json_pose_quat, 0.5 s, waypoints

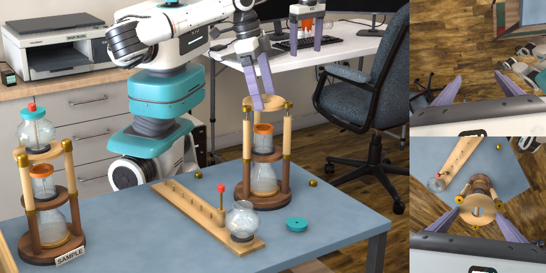R 476 -264 291, 26 3 -97, -10 99 0, 110. L 401 381 258, 0 1 -100, -54 -84 0, 100. Base. Camera 950 -1609 779, -40 83 -39, 90 43 -2
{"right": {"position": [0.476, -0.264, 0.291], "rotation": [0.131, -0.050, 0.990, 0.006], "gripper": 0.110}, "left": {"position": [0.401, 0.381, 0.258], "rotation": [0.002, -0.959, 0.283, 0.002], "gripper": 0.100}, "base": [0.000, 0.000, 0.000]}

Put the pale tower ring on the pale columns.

{"right": {"position": [0.477, -0.262, 0.283], "rotation": [0.129, -0.049, 0.990, 0.003], "gripper": 0.101}, "left": {"position": [0.400, 0.381, 0.258], "rotation": [0.000, -0.958, 0.287, 0.000]}}
